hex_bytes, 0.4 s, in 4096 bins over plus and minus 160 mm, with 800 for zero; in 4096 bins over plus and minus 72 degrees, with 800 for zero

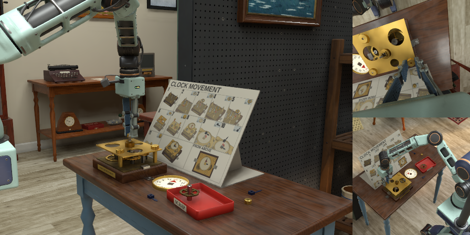R -151 286 1229, 1 100 2, -61 -1 80, 24. Base. Camera 395, 0 19 98, 100 -1 0

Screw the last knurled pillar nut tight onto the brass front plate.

81C7DC80A800800800DCA800800800
